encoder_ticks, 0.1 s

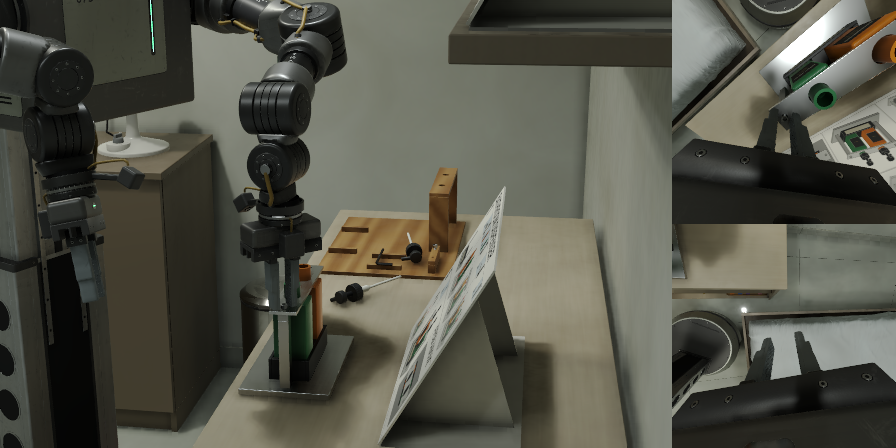R joints 102 55 -117 129 -71 -21 -58, 453 -361 242, 28 -7 -96, 61 -76 23, 30. L joints 83 -14 -107 60 -73 2 141, 522 -63 153, 0 0 -100, 40 91 0, 17. Torso joints 870. Camera 1508 -1240 733, -58 76 -29, 80 60 -1
3208,2670,722,3514,1236,1804,1387,30,2998,1893,825,2727,1217,2075,3650,17,870

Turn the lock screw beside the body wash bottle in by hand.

3208,2670,722,3514,1236,1804,1387,30,2995,1892,830,2724,1214,2071,3666,17,870
